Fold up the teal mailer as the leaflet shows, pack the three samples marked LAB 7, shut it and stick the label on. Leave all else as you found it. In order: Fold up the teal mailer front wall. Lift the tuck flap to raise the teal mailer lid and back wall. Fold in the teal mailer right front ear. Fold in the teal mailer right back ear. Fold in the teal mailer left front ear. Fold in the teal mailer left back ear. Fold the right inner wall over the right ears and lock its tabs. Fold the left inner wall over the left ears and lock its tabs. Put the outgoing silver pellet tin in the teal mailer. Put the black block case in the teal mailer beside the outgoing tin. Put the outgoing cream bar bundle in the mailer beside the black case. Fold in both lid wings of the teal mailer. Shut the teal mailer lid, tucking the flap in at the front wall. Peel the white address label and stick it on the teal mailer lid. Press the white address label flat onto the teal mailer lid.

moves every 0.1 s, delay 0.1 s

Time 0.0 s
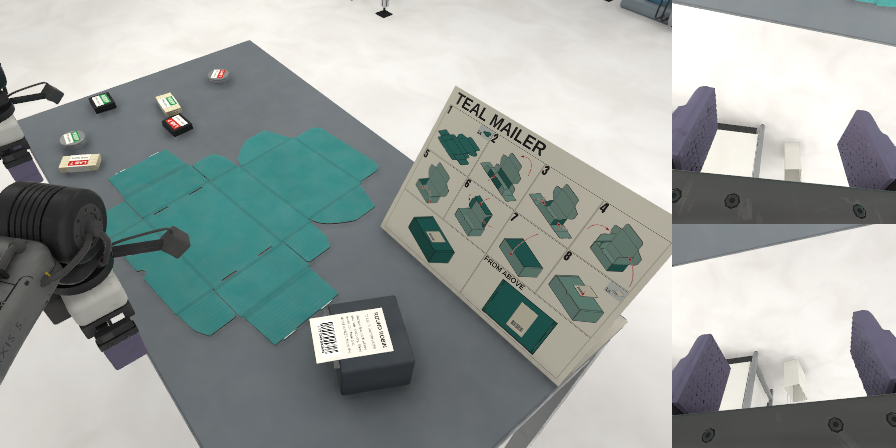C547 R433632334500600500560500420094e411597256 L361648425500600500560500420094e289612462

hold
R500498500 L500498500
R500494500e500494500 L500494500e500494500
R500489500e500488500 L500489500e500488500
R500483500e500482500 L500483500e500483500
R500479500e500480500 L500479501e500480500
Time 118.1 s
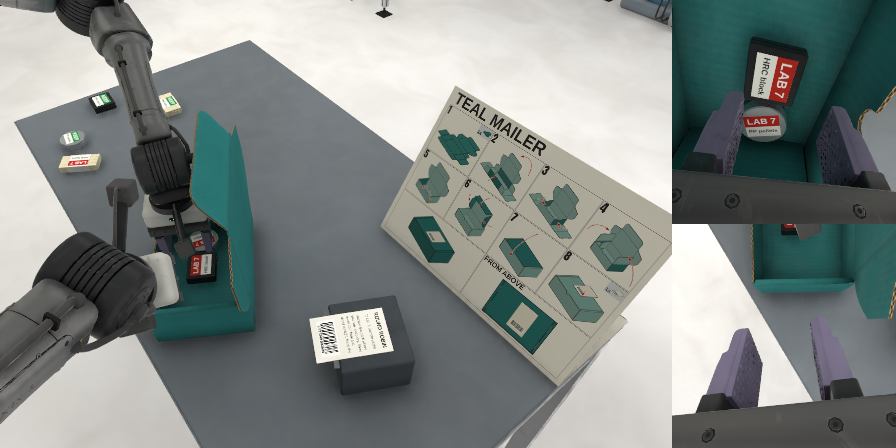C547 R443626343489582557596495526040e420560245 L435666396500600500402500481058e401585462

L454487526500481501500
L454494530500479501500
L455499532500478500500
L456500535500477500500
L458501536500477501500e460499536
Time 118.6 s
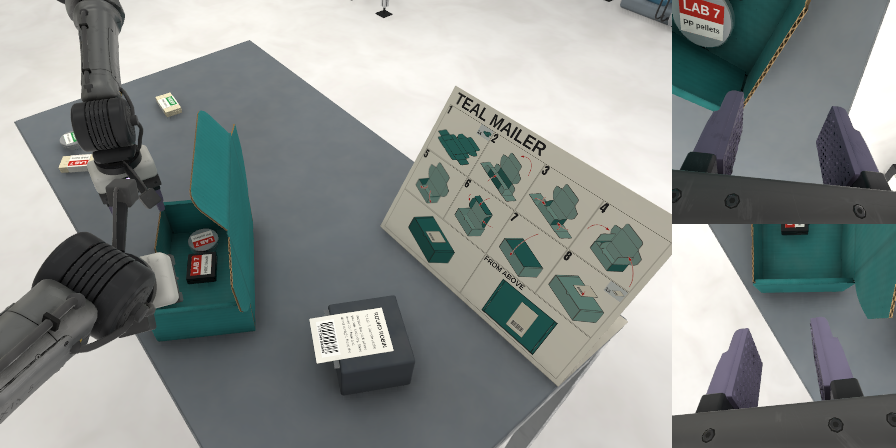C547 R443626343489582557596495526040e420560245 L412658410500600500415500447058e388583482

L459502536500477501500e457499534
L459503537500476500500e453498533
L459505538500476500500e449497531
L461505539500476500500e446494528
L462505539500477500500e444491525
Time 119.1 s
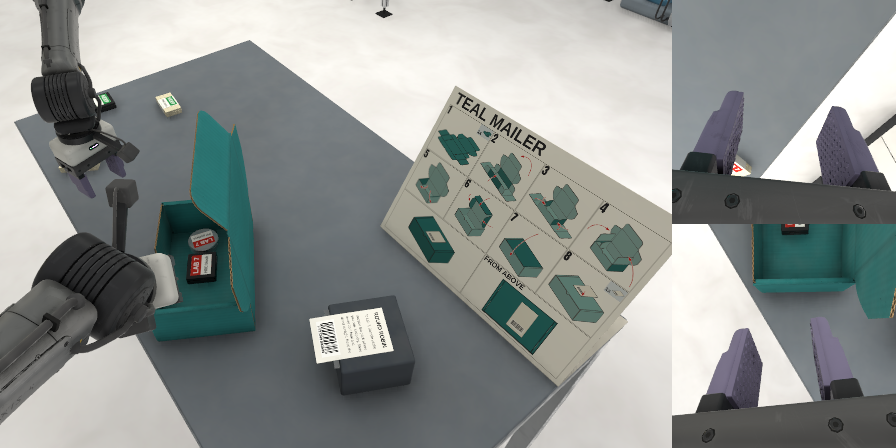C547 R443626343489582557596495526040e420560245 L390659429500600500446500416058e363582500

L462506539500478500500e443488522
L463507541500478501500e444485518
L465509541500479501500e447482514
L466511542500480500500
L467514542500482500500
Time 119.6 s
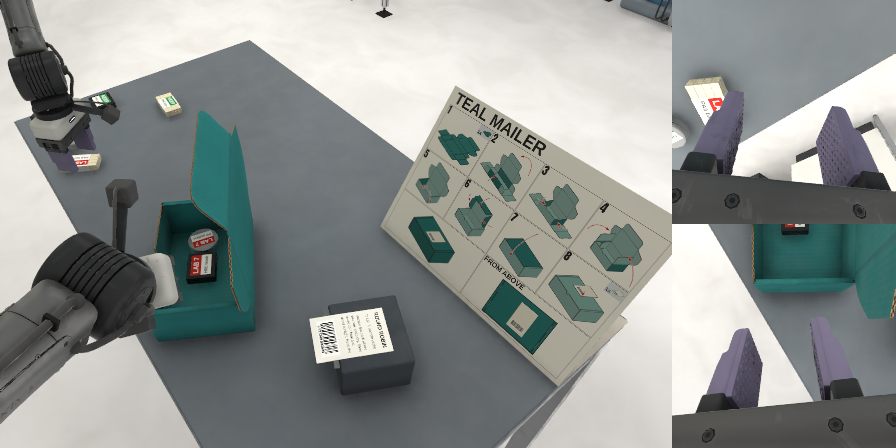C547 R443626343489582557596495526040e420560245 L370663451500600500484500401058e334575511

L470518541500484500500
L477524533500489500500
L484527523500493500500
L492518512
hold
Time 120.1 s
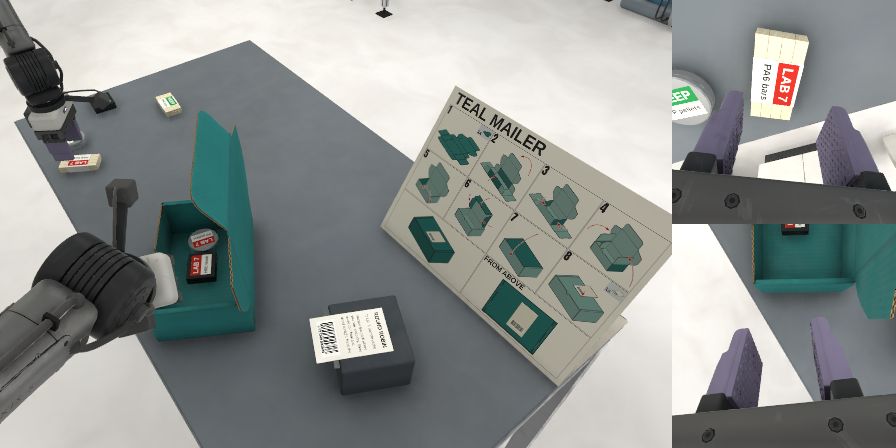C547 R443626343489582557596495526040e420560245 L356674470500600499510499400058e318570513

hold
hold
L505511500501500500500
L509521501501500500495
L507523500
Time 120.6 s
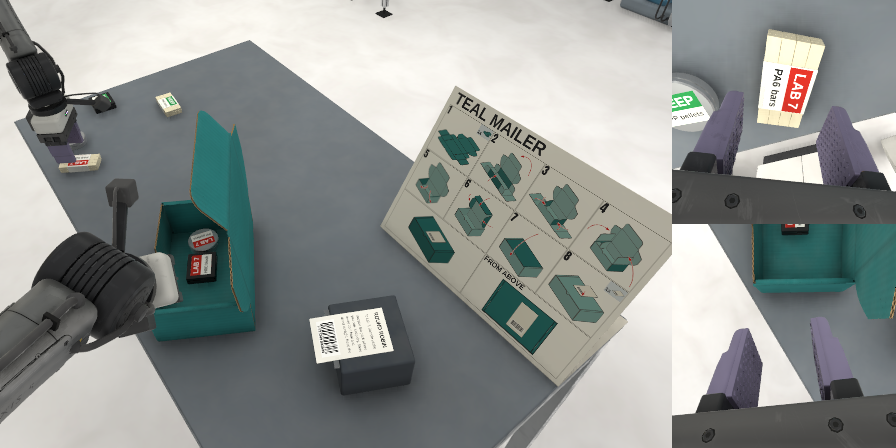C547 R443626343489582557596495526040e420560245 L356677471500600500510500401058e319571513

L503518500
L500511500
L500505500500500500494
hold
hold
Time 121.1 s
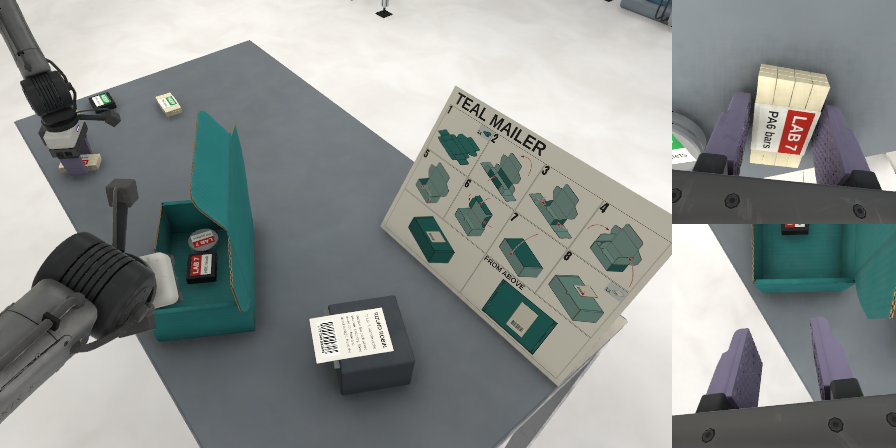C547 R443626343489582557596495526040e420560245 L358685471500600500510500401047e324577511

L500500500500499500495
hold
L500500500500500500495
hold
hold
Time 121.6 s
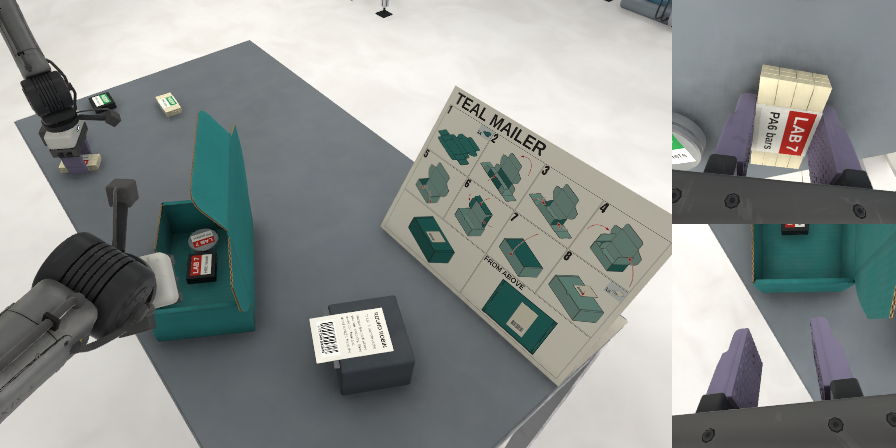C547 R443626343489582557596495526040e420560245 L358685471500600500511500401041e324577511

hold
L507484491500502500495e503495501
L516469481500504500500e506491502
L526468471500509500500
L532475463500514500500
L535481458500518500500
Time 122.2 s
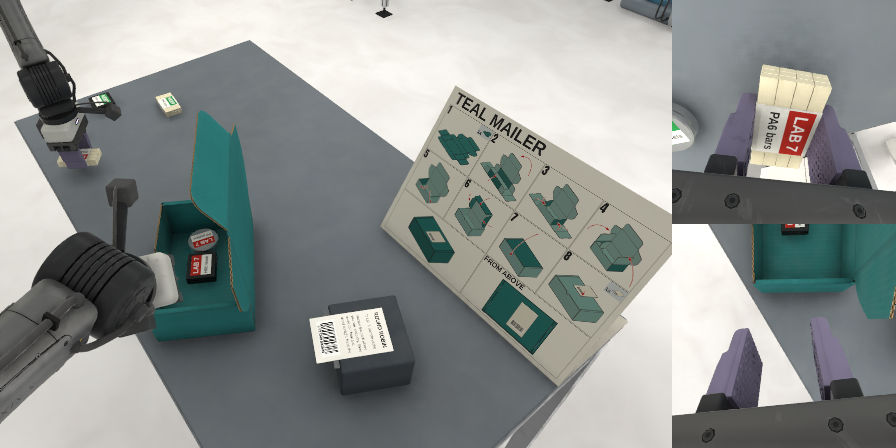C547 R443626343489582557596495526040e420560245 L364676464500600500504500400041e327575512

L536485457500520500500
L537488457500521500500e552514486
L537490457500522500500e556511482
L537491457500524500500
L537492456499525500500
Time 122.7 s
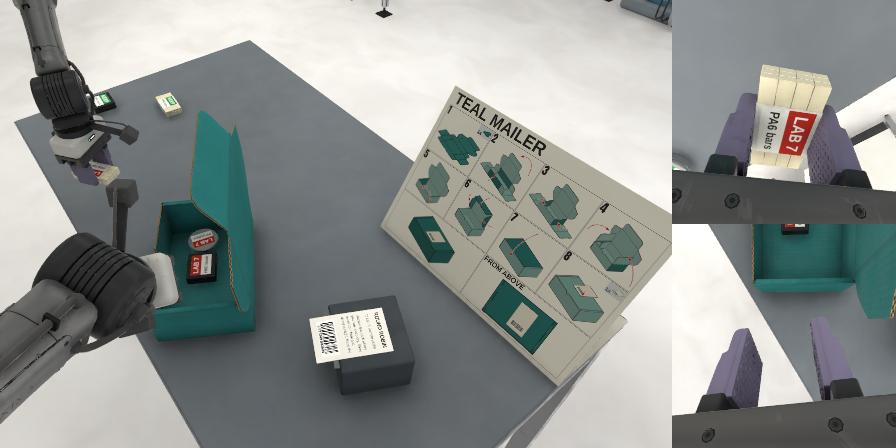C547 R443626343489582557596495526040e420560245 L383668441500600501467501405040e351582505

L537492456499525500500
L538492457500525500500
L537492457500525500500e551498464
L537492457500524499500e548495462
L537492457500524499500
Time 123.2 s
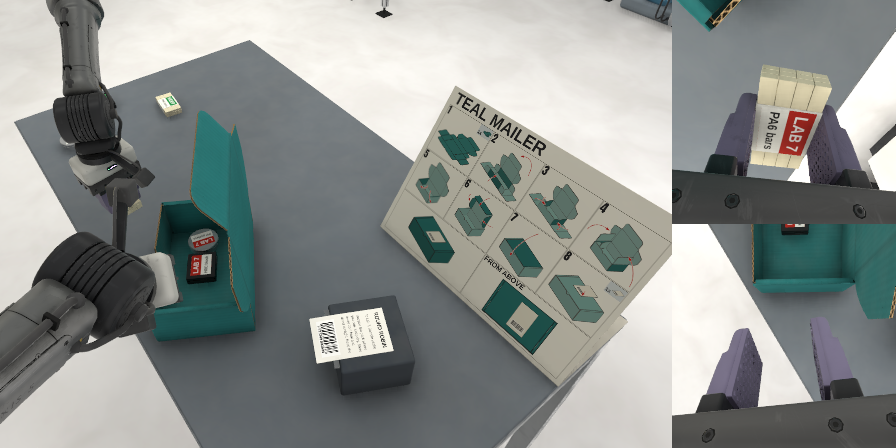C547 R443626343489582557596495526040e420560245 L403664418500600500428500430040e379585489

L537493457500523500500
L537494456500522500500
L537494456500521500500
L536495457500520500500
L536497458499518499500e525496454
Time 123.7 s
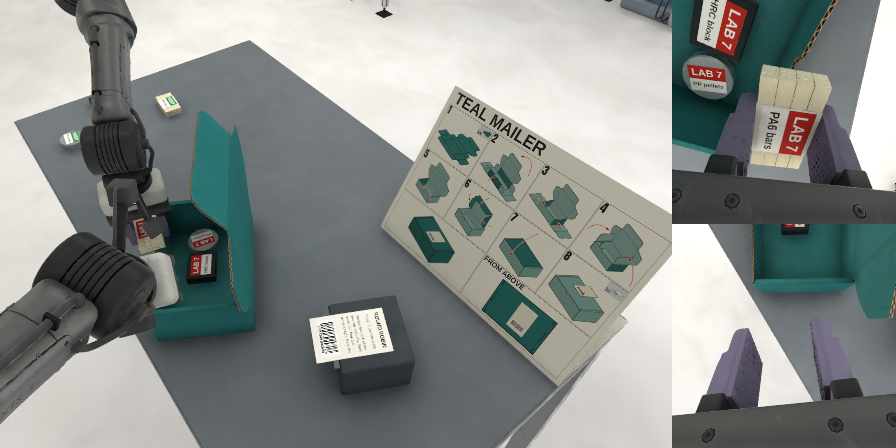C547 R443626343489582557596495526040e420560245 L423660395500600501406500466040e400583466

L533503462499513499500
L527508469500509499500
L514507482
L505503494500501500500
hold
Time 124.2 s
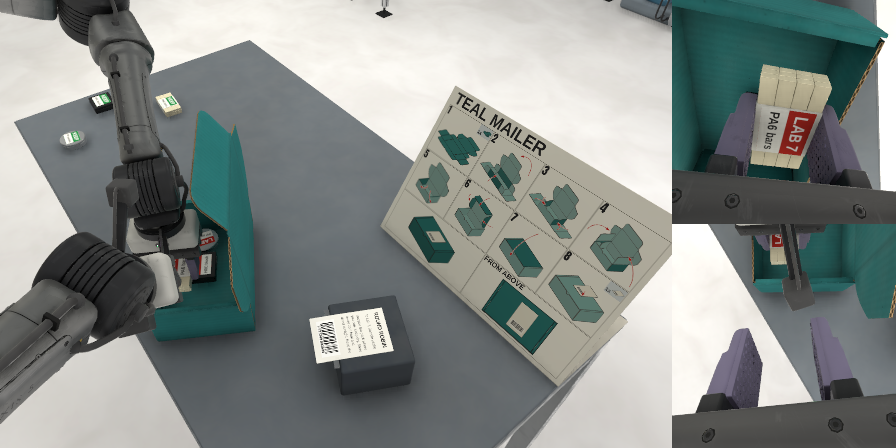C547 R443626342489582557596495526040e420560245 L437662376501600500401501488040e408584446

hold
L501511501
L502524502
L504534502
L507537501
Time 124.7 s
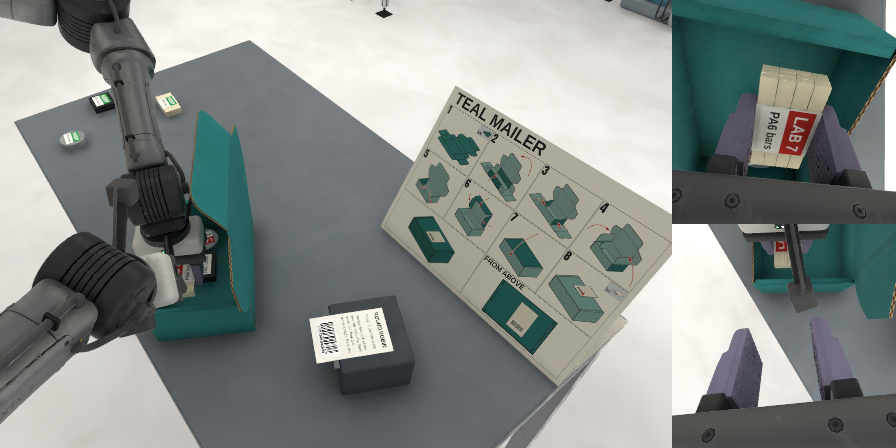C547 R443626343489582557596495526040e420560245 L438667377500600500401500487040e407587445

L507534501
L504528501
L501520500e497509491
L500513500500500500511
hold
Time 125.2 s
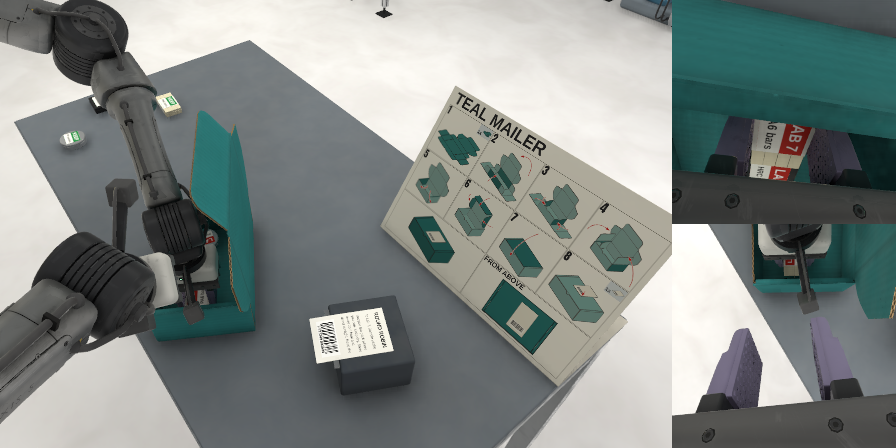C547 R443626343489582557596495526040e420560245 L441683377500600500401500487040e405596439

L500501500
hold
hold
hold
hold
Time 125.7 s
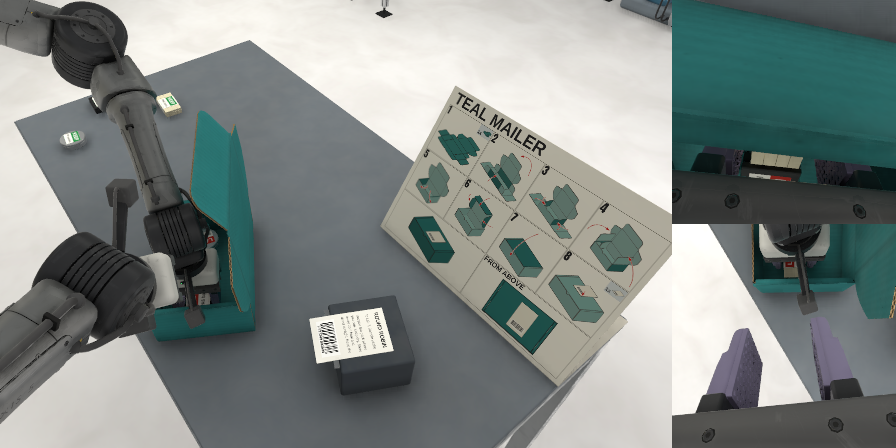C547 R443626343489582557596495526040e420560245 L441684377500600500401500487052e404597438

hold
R513504506500502500500 L499481501
R527508512500504500500 L496461502499500500489
R537510517500506499500 L492452506497501499500
R539511517500508499500 L485453510495501499500e501472535
R536510515500508499500 L478459517493500499500e495474543
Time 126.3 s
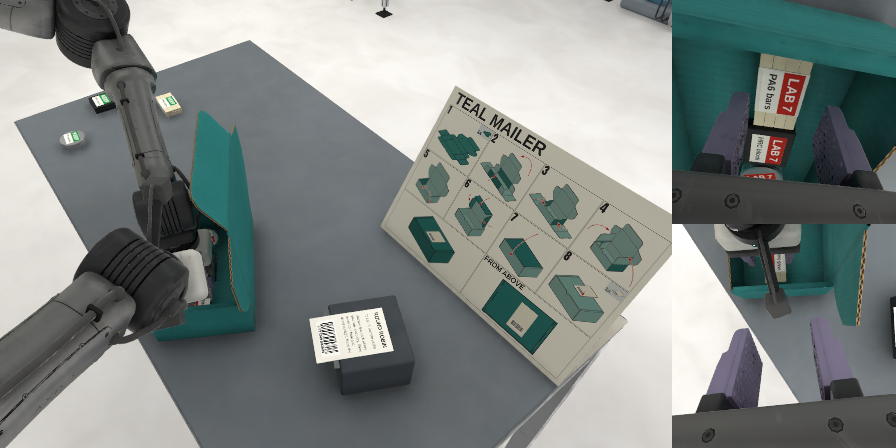C547 R453628347492582557598495521040e425562251 L439671378501600498401501488047e406590445

R531508513500506499500 L476464525492500499500
R518505508 L479469533490500498500
Re503499505 L486472539489500498500
L493474543489501498500
R500500500 L500474544489501498500
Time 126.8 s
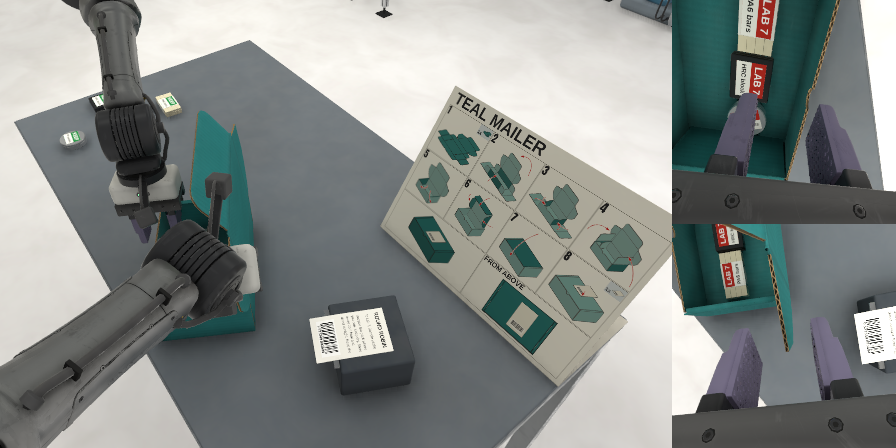C547 R465632352497582558599494513040e430565259 L429653393505598482401502488040e398579472

L505475544488500498500
L509476544488500498500
L513477542489501497500
L518477542489501497500
L522478541489500498500
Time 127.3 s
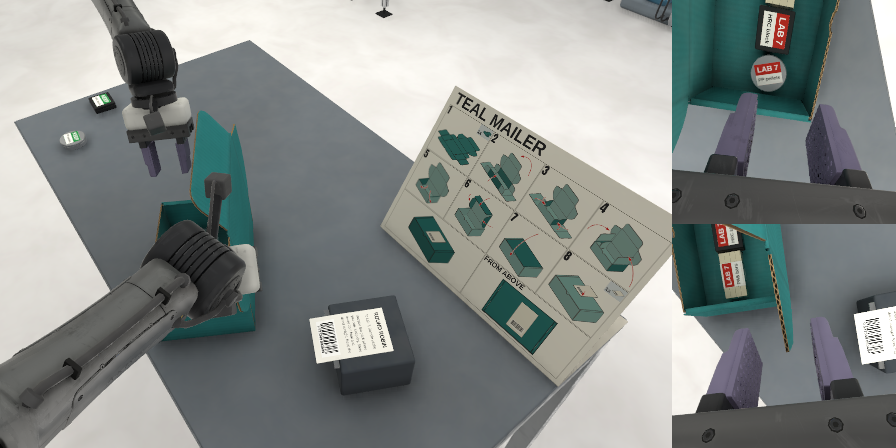C547 R465632352498582558599494513040e430565259 L432639416509592462401505489040e379572494

L526480539490500498500e484493512
L531483537491501498500
L534487533492501498500
L533499521494500498500
L528509508497500499500
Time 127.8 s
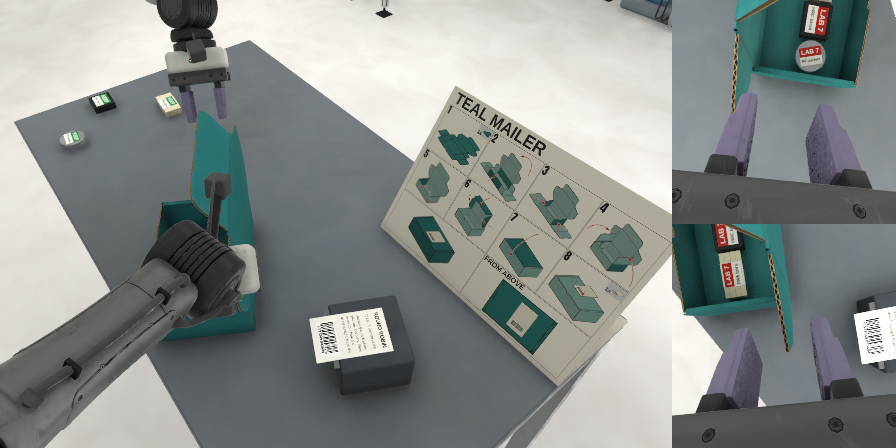C547 R465632352498582558599493513040e430565259 L447629436511584446401506488040e372570499

L516510501499500500500
L506504500
hold
hold
hold
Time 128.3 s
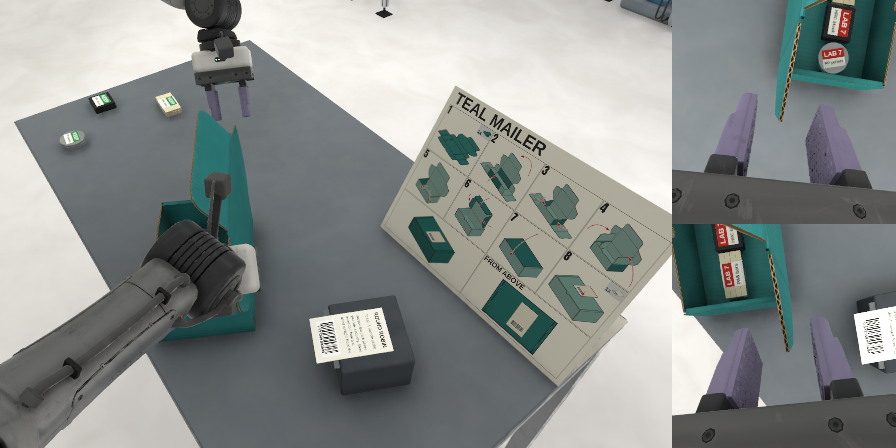C547 R465632352498582558599494513040e430565259 L455632439512582444401506488040e376574495

hold
R500510507 L501511493
R500519513499499500480 L503520486500499500480
R499521514 L503522485
R500517512500500500460 L503517489500500500460e506505493
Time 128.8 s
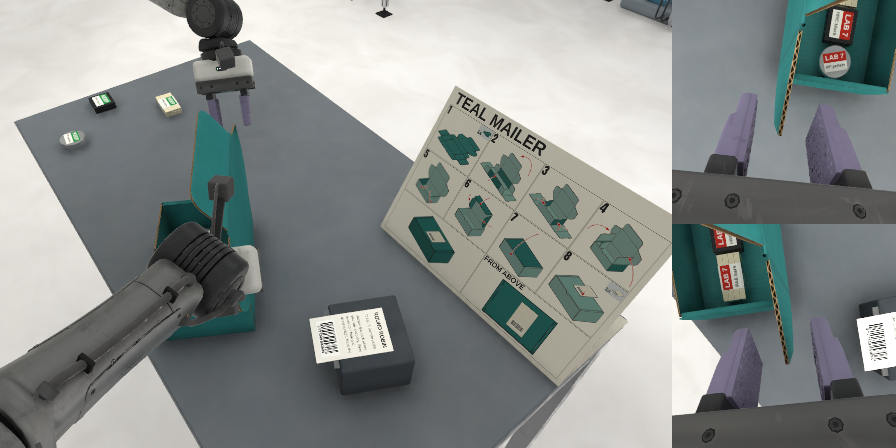C547 R465636355497582557599494514040e431567262 L455636436512582444401506488040e378576494

R500511508 L502511493
R500506504 L501505496
hold
R499500500500502499500 L500500499500498500500
R497500500500511499500e501490498 L497500499499490499500
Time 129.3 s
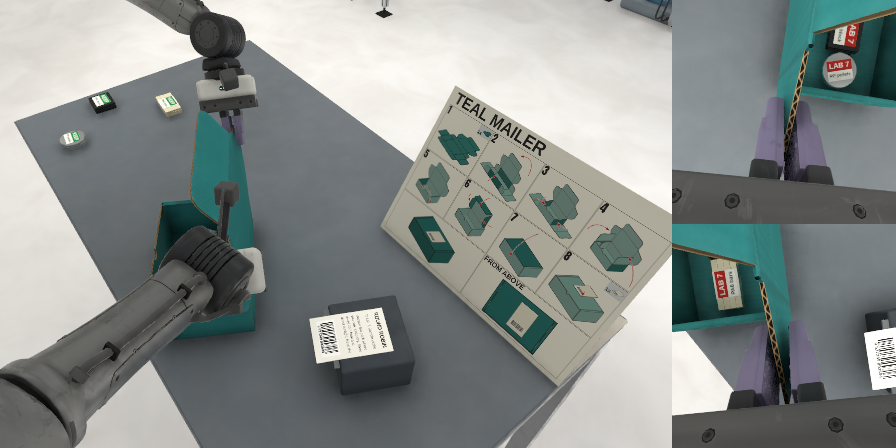C547 R465641358497582557599494514007e433570266 L456641432512582444401506488003e380578491

R494500500501520500500 L494500499499481499500
R491501500502524501500e496499492 L492500498499476500500
R490501501502525501500e490518488 L492501497498474500500
R491501502501526501500e487530488 L492501497498474500500
R492501504502527501500 L492501495498473501500e488506506
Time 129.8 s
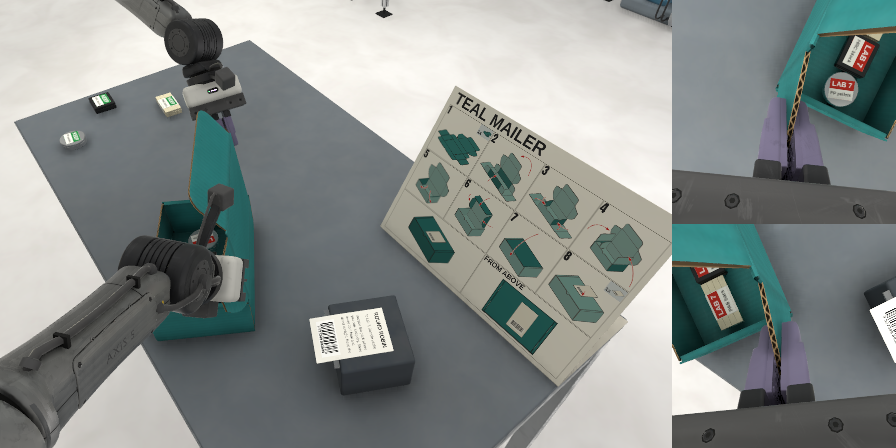C547 R462641358517581557598493481002e431570262 L453641431531580449411507456003e375575496

R493501504502529501500 L493501494498472501500e483525503
R491501505502531500500 L492502492498470499500e480538499
R489502507503533498500 L491503491498468497500e481541495
R488503508504533495500 L490504490497467494500
R487505509505533492500 L490505490497467491500
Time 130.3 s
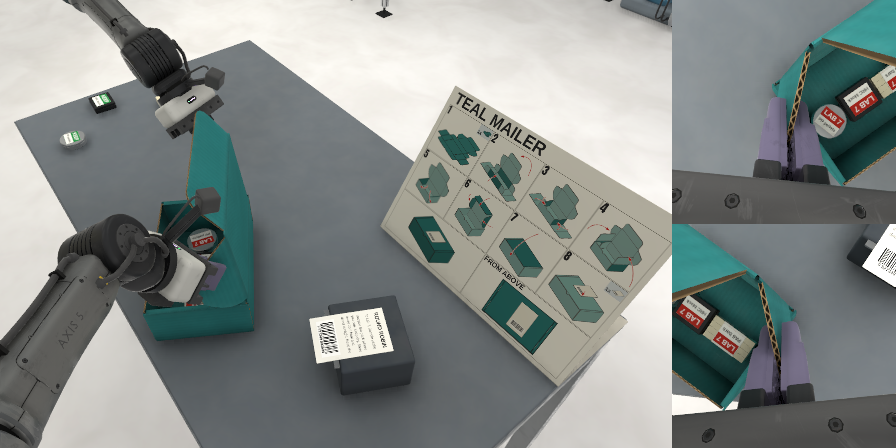C547 R457642361546578543573494432002e425587262 L449642428555578470446506416003e366587497

R486506509507533491500 L490506489496467490500
R487506510508533490500e490541534 L490507489495467489500
R489507510509533490500e489538537 L492507489494468488500
R490507510510532491500e487536539 L493507489493468488500
R489509508510525489500e485531532 L492509490493474487500
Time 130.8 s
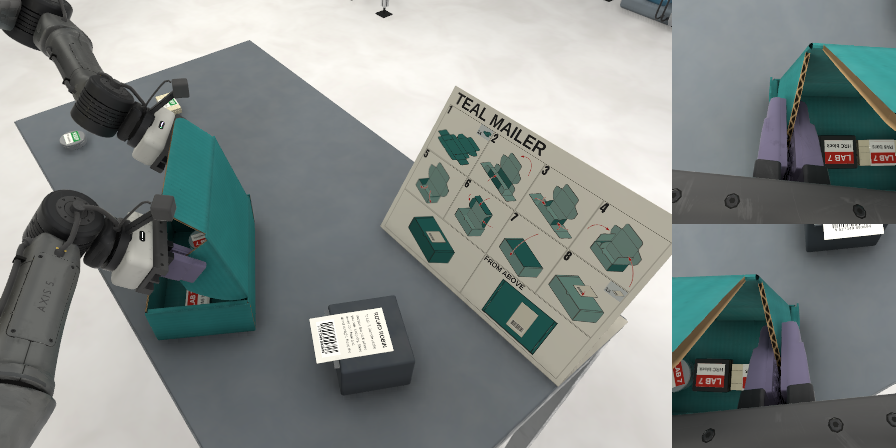C547 R451644365576564513519498402002e420608278 L443644422577563505505502400003e360610486

R488512504507513484500e486522517 L490512494497486483500
R487514500504504481500e487515506 L488514498501496481500
R487516499502500481500e488513503 L487515499503500481500
R489515499502500482500e489512504 L489514500503500483500
R491514499502500484500 L492513499503500485500
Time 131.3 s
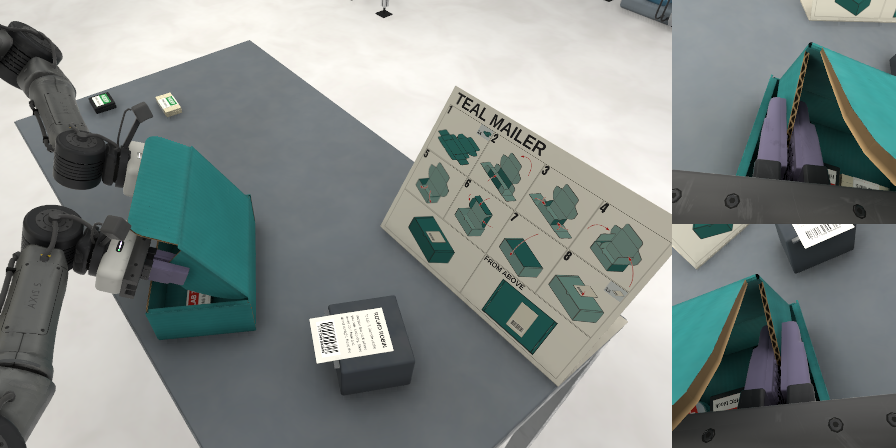C547 R445650367593538501497510401002e413620286 L438650419590537521526490404003e351624477

R493512499502500487500 L494511499502499487500
R494511500502500488500 L495510499502499488500e494507494
R496509500501500491500 L496508499501500491500
R498506500 L498504500501500496500
R499502500
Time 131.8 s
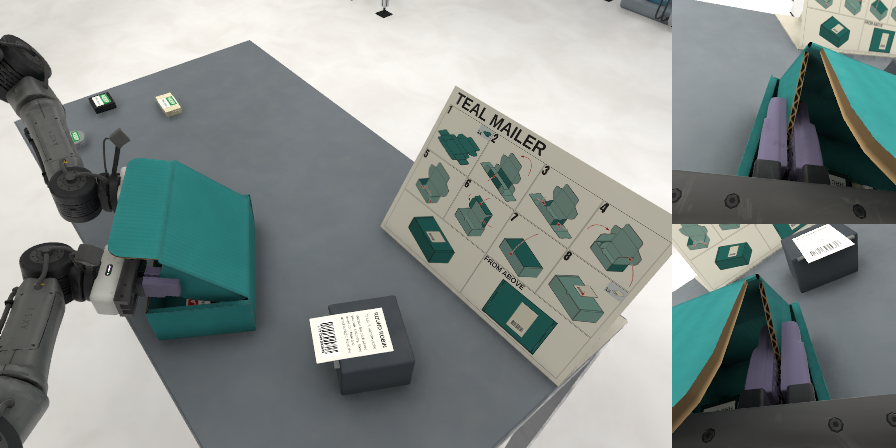C547 R441655366599514501500513401002e409624289 L435656419597513522523487404003e345628474

R499501500500500500500
hold
hold
L500500500500500501528
hold
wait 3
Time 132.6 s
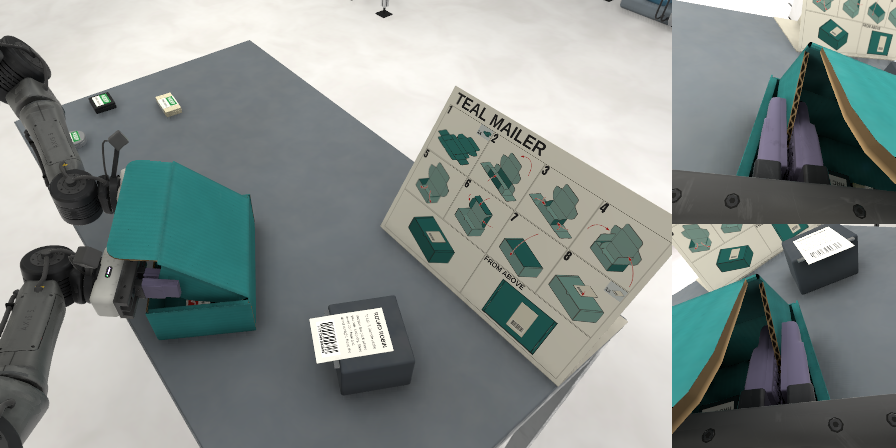C547 R441656366599513502500513401002e409625289 L434656419597512522523487404006e345628473

hold
L500500500500500500500
R500501500
L494500500
L483499500
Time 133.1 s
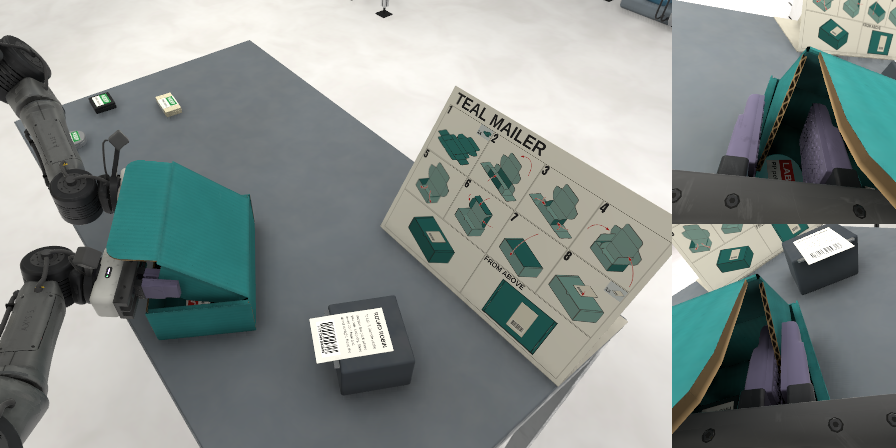C547 R441656366599512502500513401002e409625289 L434656419597513522523487404031e345628473

L474497498
L471497496
L471492498501501501470
L469483505503504503500e484486521
L478474515507508508500e490472535
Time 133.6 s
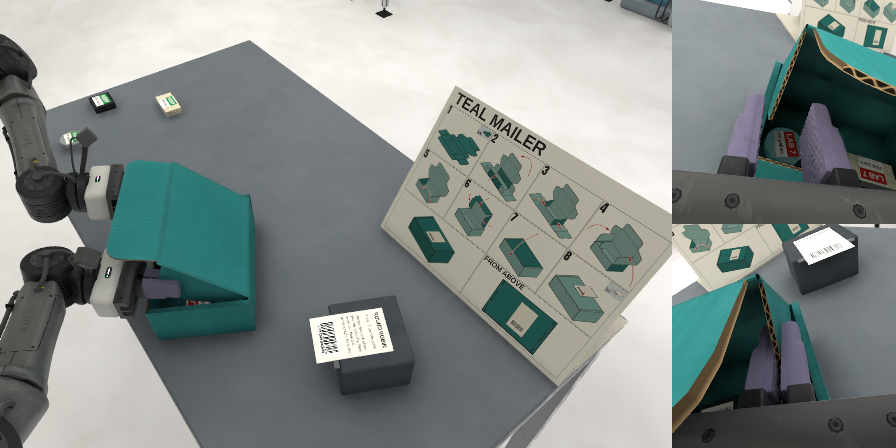C547 R441656366599512502500513401002e409625289 L421653418597514520522488403031e337628476

L497469523512514513500e500458544
L517470524515519516500e512449545
L531474521517522519500e523446538
L538481513517523521500e533449527
L541489505517524521500e542454516
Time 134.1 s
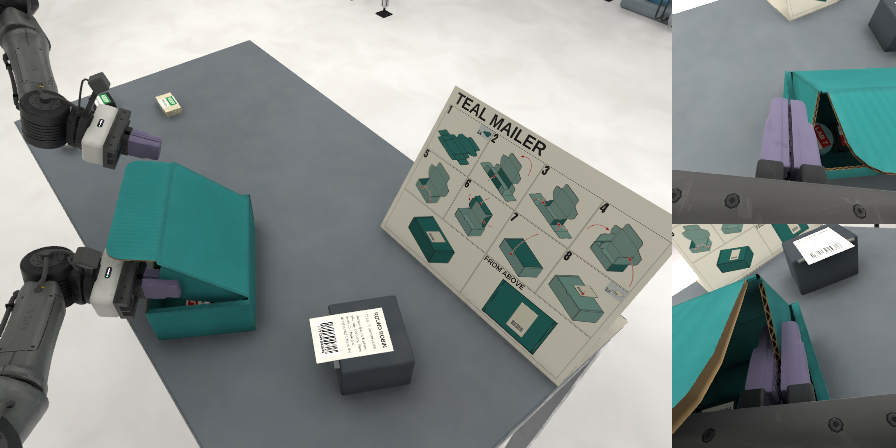C547 R441656366599512501500513401002e409625289 L428638429591542494486518403000e344601499

L542497498518524521500e550459505
L541503492518524521500e556461496
L538507487518524521500e561460487
L536511484518524521500e563461478
L534515481518523522500e564465467
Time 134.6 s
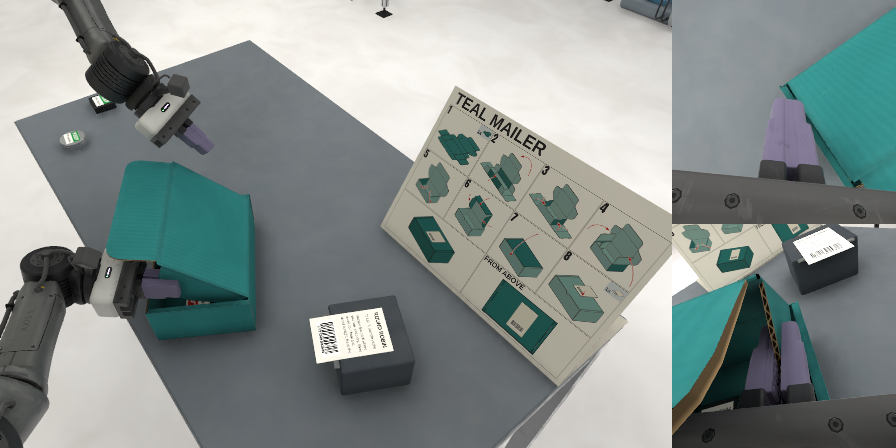C547 R441656366599512501500513401002e409625289 L447639425565573480442532425000e367584498

L532519477518523522500
L528523474518524521500
L525527473518523521500
L521532472517522520500
L516538474515520518500
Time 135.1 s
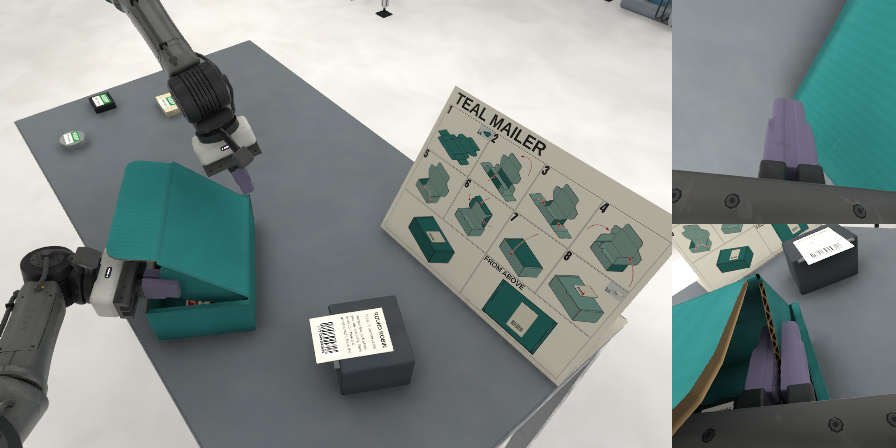C547 R441656366599512501500513401002e408625289 L463651412525596490407520468000e398571474

L509541479512515513500
L504539485506509507500
L499533493502503503500
L496522499
R500501500500500501528 L496511500
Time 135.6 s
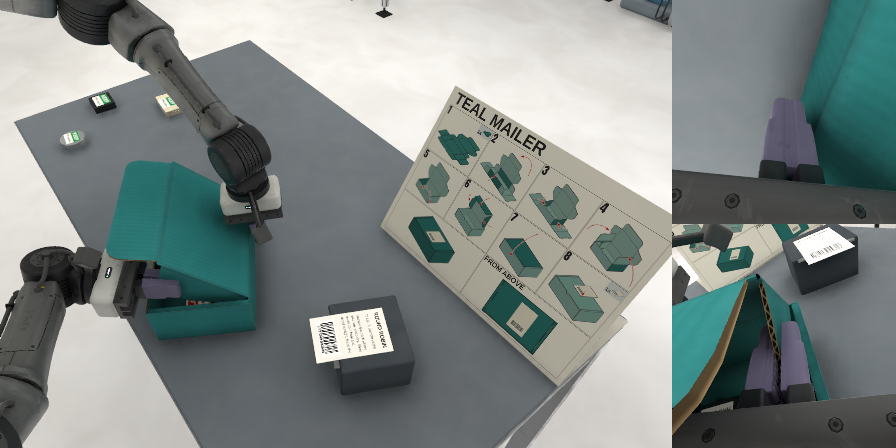C547 R441656366599512502500513401002e409625289 L466670404507600500401507488000e408583448

hold
hold
hold
hold
hold
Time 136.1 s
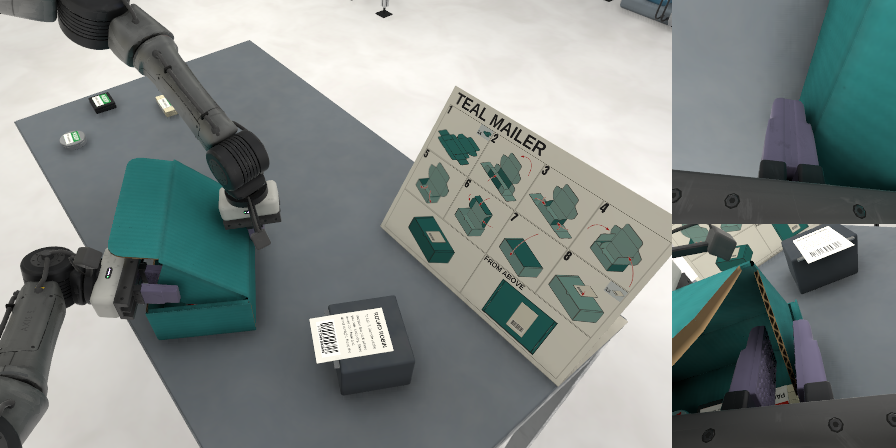C547 R441656366599513502500513401022e409625289 L466672404507600500401507488000e407585448

hold
hold
R494499499
R484498497
R475497495e486510493
R471496497e480514493
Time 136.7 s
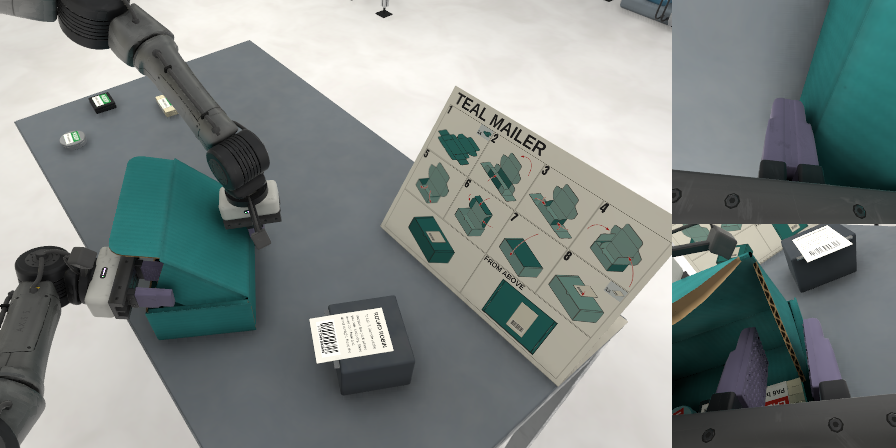C547 R438656366599513502500513401030e407625288 L466672404507600500401507488000e407585448

R467495499500499502500e473517493
R461491503498498507500e465521492
R459485506496497514500e459522494
R462477512495496519500e457522502
R469471517495495523500e458521514
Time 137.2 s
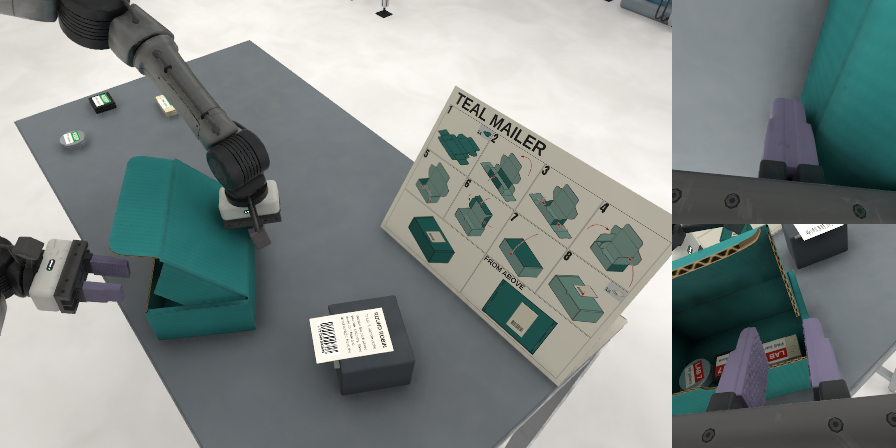C547 R419651366597524504501510401030e391635285 L466672404507600500401507488000e407585448

R476468522494494525500e460521530
R485467525494494524500e463519545
R494466528494494523500e466515559
R506474525495496519500e471508560
R518492519497497513500e478503544
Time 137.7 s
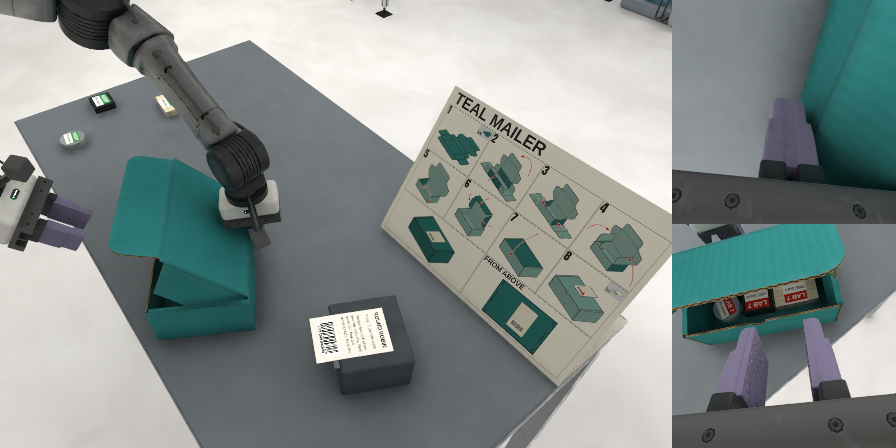C547 R409634378576564508509502400030e371645303 L466672404507600500401507488000e407585448

R520504512498498507500e485501525
R512504505e493500511
R503501501
hold
hold
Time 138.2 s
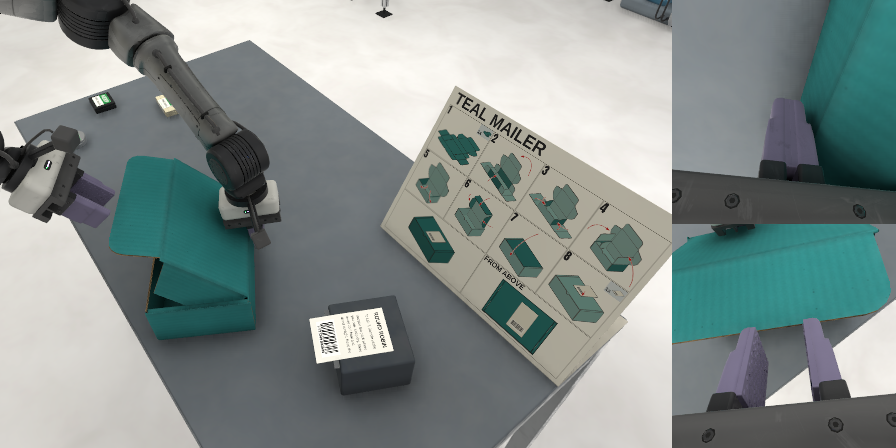C547 R415633384567574508512500401030e364646317 L466672404507600500401507488000e407585448

R505505500500500497500 L498501500500500501500
R509511501500499495500 L497501500500499503500
R506520500501499492500 L498501500
R501527500501500490500 L499501500500500500500
R501530500501500493500 L499502500500500498500
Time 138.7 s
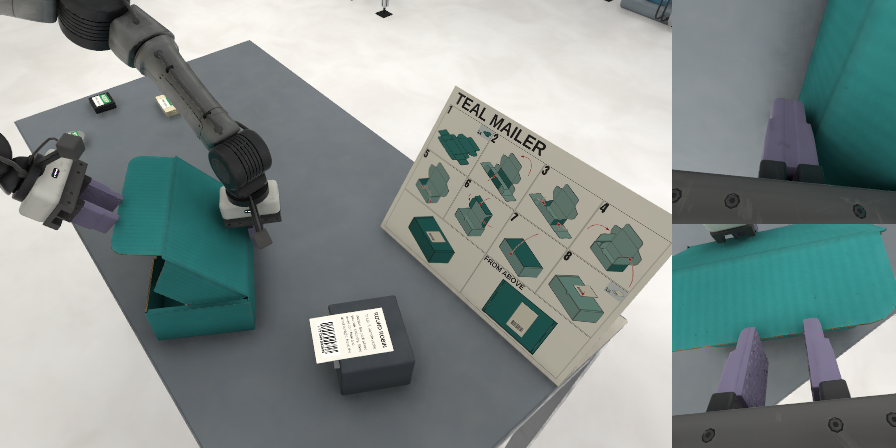C547 R418637384572569509512500401030e364646312 L465672404504600500401504487000e407585447

R505529500e499500486 L499501500
R511528501e504500491 L500501500500500498500
R515525502e506499495 L500501500500500498500
R516520502e507499498 L500501500501500497500
R514516502 L500501500501500496500
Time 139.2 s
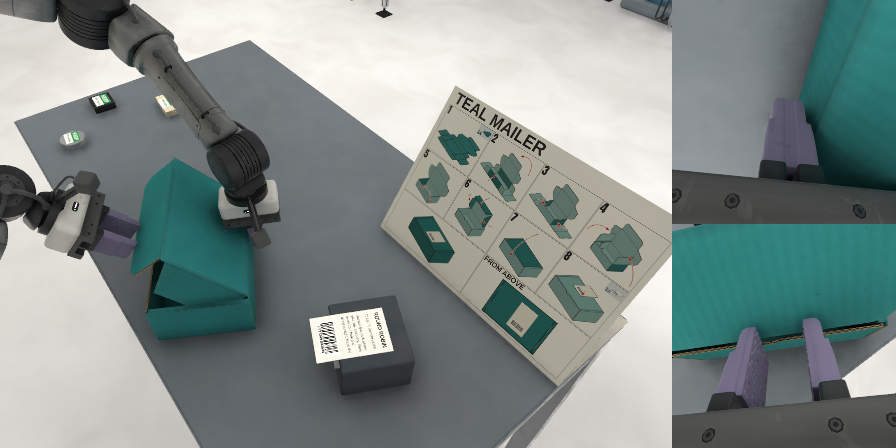C547 R421652384576564510512500401030e363647305 L465672404506600500401506487000e407585448

R510515501 L501500500501500492500e501494505
R506516500 L502500501502500487500
R502515500 L502499501502500485500
R498513500 L501499501502500484500
R496509500 L501499500502501484500
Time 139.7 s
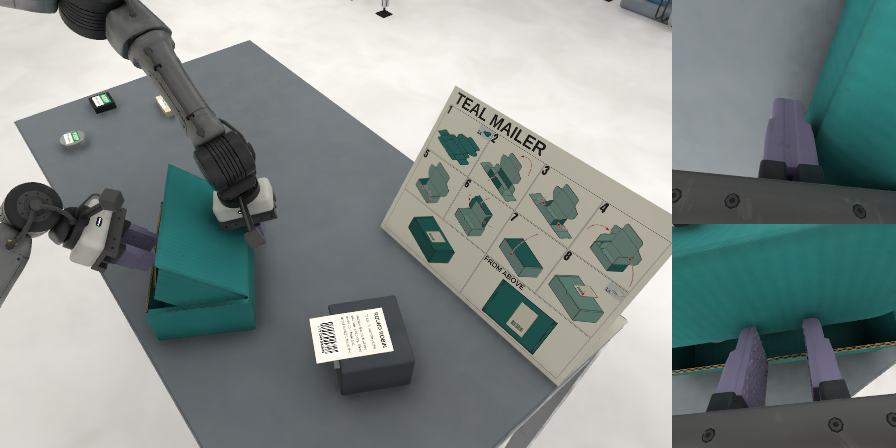C547 R426660385576564510512500401030e364646305 L467671404522598503403522487000e407582451

R496507499 L501499500502501484500
R496505499 L500500501502500486500
R495501499 L500501501501500489500
R492493499 L500500500501501490500
R491484499 L500500500501501489500e498503503
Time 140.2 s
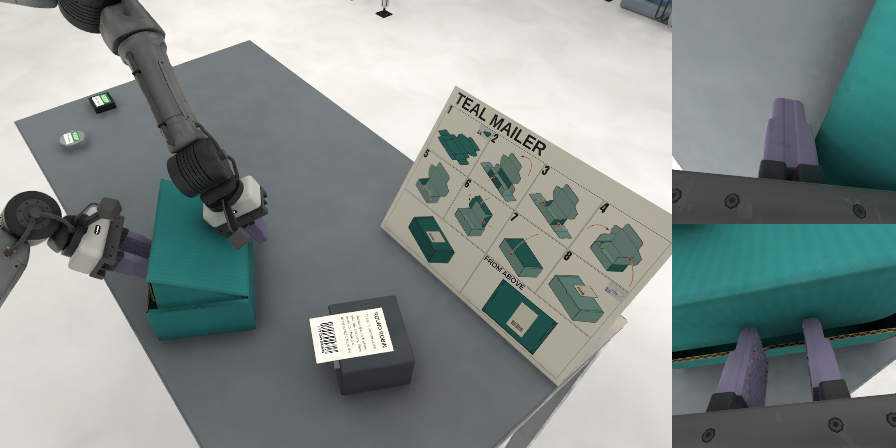C547 R423663385576564510513500401030e362647304 L467670404544589506411545488000e406582455

R494476500 L500501500501500490500
R499471500e507499506 L499502500501500491500
R511472501 L499502500501500494500
R522478503 L499501500501500496500
R527492504
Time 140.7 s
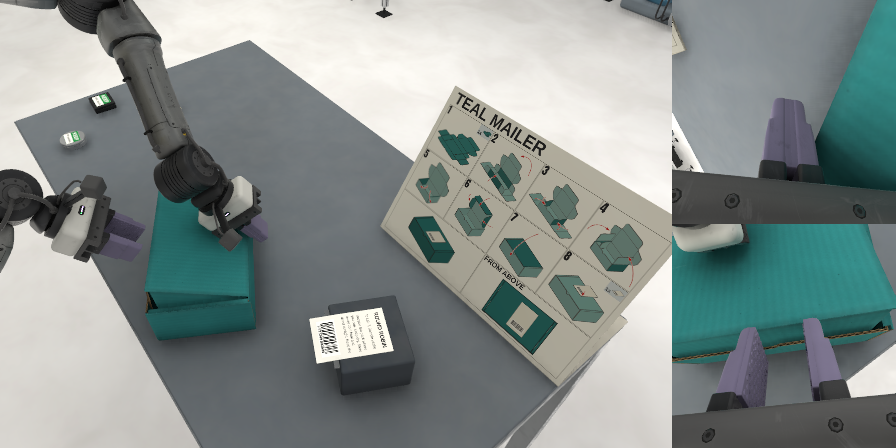C547 R423651385576564510513500401030e364646306 L468669404556582507418557489000e405583456

R527506504 L499502500500500498500
R519517502
R509521501 L499502500
R502523500e501500495 L499499500
R500522500 L499494500
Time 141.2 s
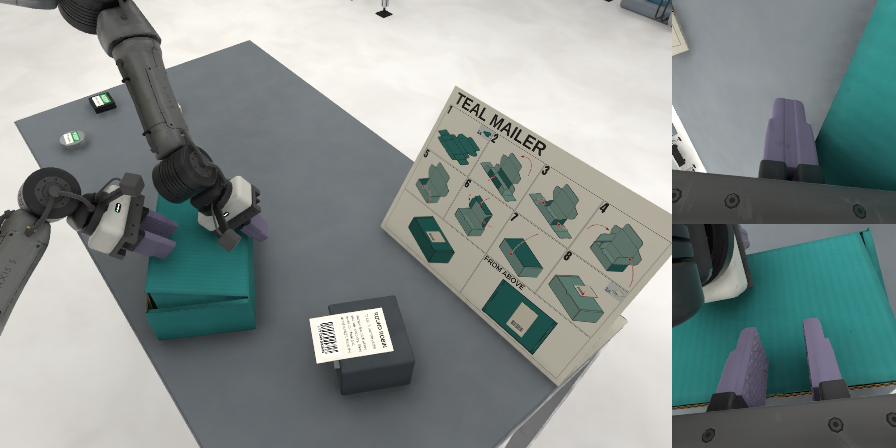C547 R434654386576564510512500401030e370645308 L468669404558581507419558489000e404584456

R500520500 L500484500500501502500
R500519500 L500478500499500505500
R499513499 L500473500499500508500
L501472501499500508500
L501481500499500505500
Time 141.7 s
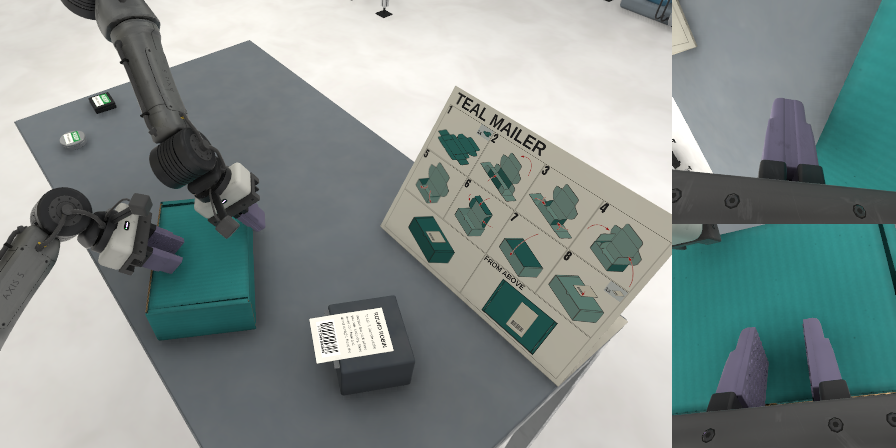C547 R435663386577564510512500401030e369645307 L467660404552585507416553489000e406577459

L500494500
L499501499500500501500
hold
hold
L499500500
